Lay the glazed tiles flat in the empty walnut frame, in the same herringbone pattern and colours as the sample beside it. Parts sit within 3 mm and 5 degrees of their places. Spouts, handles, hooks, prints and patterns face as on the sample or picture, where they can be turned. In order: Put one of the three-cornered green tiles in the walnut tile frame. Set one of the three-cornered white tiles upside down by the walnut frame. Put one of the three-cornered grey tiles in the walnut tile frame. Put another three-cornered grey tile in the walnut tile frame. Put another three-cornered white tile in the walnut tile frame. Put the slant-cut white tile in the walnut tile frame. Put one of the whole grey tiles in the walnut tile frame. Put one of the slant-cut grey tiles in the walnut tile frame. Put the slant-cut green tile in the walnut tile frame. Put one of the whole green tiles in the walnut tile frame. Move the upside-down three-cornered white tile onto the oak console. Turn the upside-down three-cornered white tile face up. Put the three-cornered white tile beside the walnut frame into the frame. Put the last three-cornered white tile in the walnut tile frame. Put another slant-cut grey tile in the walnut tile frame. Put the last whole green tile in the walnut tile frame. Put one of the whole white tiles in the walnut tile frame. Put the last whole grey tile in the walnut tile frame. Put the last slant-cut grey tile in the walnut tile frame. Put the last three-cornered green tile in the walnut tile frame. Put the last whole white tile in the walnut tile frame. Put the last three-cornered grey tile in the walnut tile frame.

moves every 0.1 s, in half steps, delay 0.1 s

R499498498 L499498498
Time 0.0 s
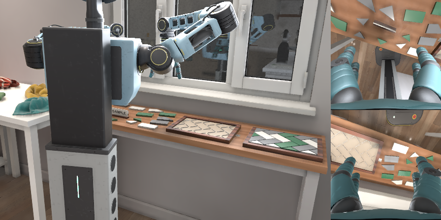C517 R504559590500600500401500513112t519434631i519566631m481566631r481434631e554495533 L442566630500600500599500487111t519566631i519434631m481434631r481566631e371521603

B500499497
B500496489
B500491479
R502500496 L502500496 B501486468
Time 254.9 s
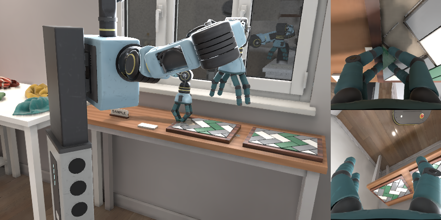C517 R556559491500600500447500585112t519434631i519566631m481566631r481434631e529512420 L525618610493599486589500455008t519512630i519488631m481487630r481512630e457540630

Lt500501500i500499500m500499500r500501500
Lt500503500i500497500m500497500r500503500
hold
hold
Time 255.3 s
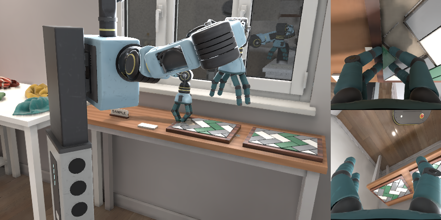C517 R556559491500600500447500585112t519434631i519566631m481566631r481434631e529512420 L525618610493599486589500455013t519514630i519485631m481485631r481514631e457540630

Li500499500
Lt500501500i500499500m500499500r500501500
Lt500502500i500499500r500502500
Li500499500m500499500
Lt500501501
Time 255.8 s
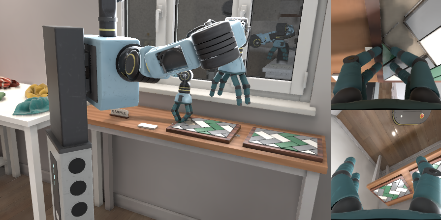C517 R556559491500600500447500585112t519434631i519566631m481566631r481434631e529512420 L525618610493599486589500455017t519517631i519483631m481483631r481517631e457540630

hold
Lt500507500i500493500m500493500r500507500
L497494499t500519500i500481500m500481500r500519500
L496484501t500529500i500470500m500470500r500530500
L488470496502500499500t500534500i500464500m500464500r500535500
L474462493
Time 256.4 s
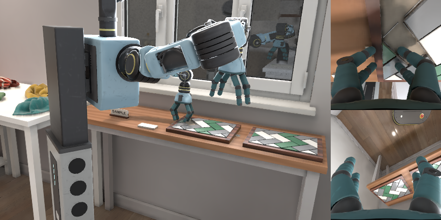C517 R556559491500600500447500585112t519434631i519566631m481566631r481434631e529512420 L525617610493599486589500455061t519540632i519462632m481462631r481538631e456539631

L449470486506498498500e463472520
L424482481508498497500
L403492474509498496500
L388498469509498496500
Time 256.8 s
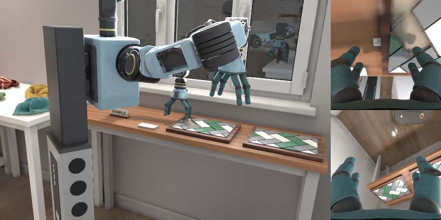C517 R556559491500600500447500585112t519434631i519566631m481566631r481434631e529512420 L516612608495599490590500456100t519558631i519442631m481442631r481558631e446535635

L378504466508498497500r500501500
L377510465508498497500
L387516468508498497500
L399520472508498497500
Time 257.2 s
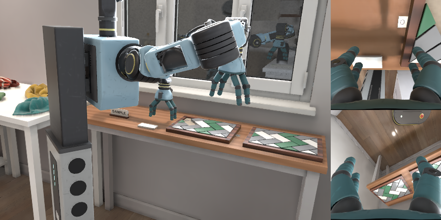C517 R556559492500600500447500585112t519434631i519566631m481566631r481434631e529512420 L496613603499600496590500457101t519558631i519441631m481441631r481559631e431535639

L422520478506500498500
L447516485504500499500
L471510493
L488504496
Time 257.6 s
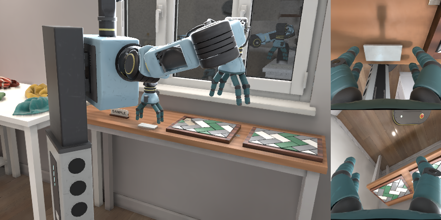C517 R556559492500600500447500585112t519434631i519566631m481566631r481434631e529512421 L484616599500600500590500457101t519558631i519441631m481441631r481559631e423536639

hold
hold
hold
L498510501
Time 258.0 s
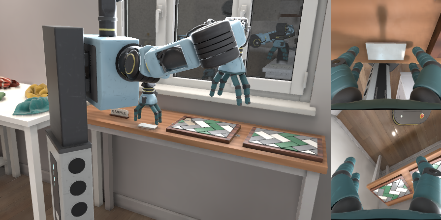C517 R556559492500600500447500585112t519434631i519566631m481566631r481434631e529512420 L483616599500600500590500457101t519558631i519441631m481441631r481559631e423536639

L498522501
L498532501
L499532498502500499500
L499526498
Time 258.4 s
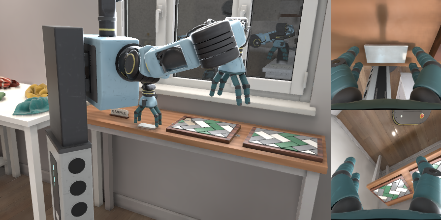C517 R556559492500600500447500585112t519434631i519566631m481566631r481434631e529512420 L483621599500600500591500458101t519558631i519441631m481441631r481559631e424538639

L499518498
L497510499e507498500
hold
hold
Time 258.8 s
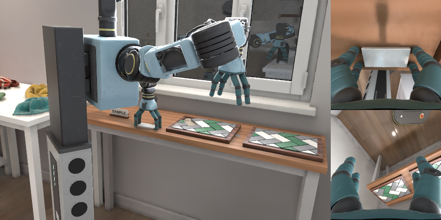C517 R556559492500600500447500585112t519434631i519566631m481566631r481434631e529512420 L483623599500600500591500457101t519558631i519441631m481441631r481559631e425538639

hold
hold
Lt500490500i500510500m500505500r500494500
hold
Lt500496500i500505500m500505500
